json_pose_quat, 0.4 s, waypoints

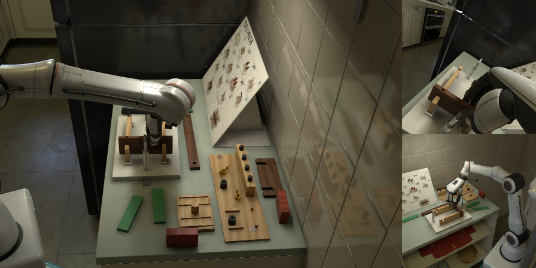R 562 26 97, -8 11 -99, 30 95 8, 6, tips 23 58 173, 33 86 177, 8 85 176, -14 61 79, -31 59 72. Base. Camera 238 -964 950, 34 70 -62, 91 -41 3
{"arm": {"position": [0.562, 0.026, 0.097], "rotation": [0.050, -0.151, -0.986, -0.047], "gripper": 0.006, "thumb": [0.023, 0.058, 0.173], "index": [0.033, 0.086, 0.177], "middle": [0.008, 0.085, 0.176], "ring": [-0.014, 0.061, 0.079], "little": [-0.031, 0.059, 0.072]}, "base": [0.000, 0.000, 0.000]}

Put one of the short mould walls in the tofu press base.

{"arm": {"position": [0.561, 0.026, 0.095], "rotation": [0.044, -0.149, -0.986, -0.063], "gripper": 0.000, "thumb": [0.025, 0.078, 0.165], "index": [0.032, 0.073, 0.173], "middle": [0.008, 0.075, 0.172], "ring": [-0.015, 0.060, 0.080], "little": [-0.030, 0.059, 0.073]}}
